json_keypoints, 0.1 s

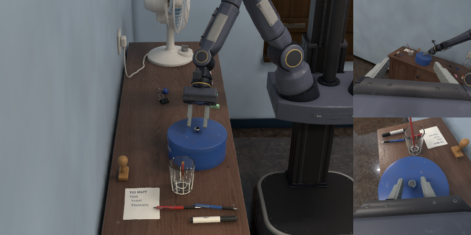R 416 -550 919, 69 -13 -71, -18 -98 0, 42. L 404 55 1147, 32 -94 -13, -94 -34 9, 110. Camera 2080 -632 1925, -86 1 -51, 1 100 -1
{"right": {"points": [332.9, -534.7, 1003.6, 421.7, -519.3, 918.5, 410.8, -580.3, 918.7]}, "left": {"points": [364.9, 167.9, 1162.4, 342.7, 33.6, 1152.7, 464.6, 77.3, 1140.5]}}

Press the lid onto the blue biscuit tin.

{"right": {"points": [323.8, -533.1, 1039.9, 412.6, -517.7, 954.9, 401.6, -578.7, 954.9]}, "left": {"points": [364.9, 168.0, 1162.1, 342.6, 33.7, 1152.5, 464.5, 77.3, 1140.4]}}
